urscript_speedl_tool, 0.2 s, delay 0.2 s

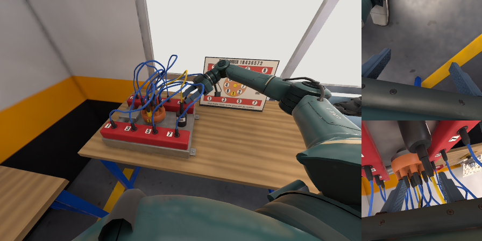R 23 310 491, -80 54 -27, 23 -14 -96, 61. L -361 893 -190, 2 100 0, -94 2 -33, 110. Base. Head -20 43. Camera 1319, 0 68 73, 100 0 0

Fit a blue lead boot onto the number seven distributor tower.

speedl(in_tool([0.002, 0.001, 0.002, 0.00, 0.00, 0.00]), a=5) # right
rq_move(175) # right
speedl(in_tool([0.000, 0.000, 0.000, 0.00, 0.00, 0.00]), a=5) # left
rq_move(0) # left
set_base([0.000, 0.000, 0.01])
set_head([0.00, 0.00])
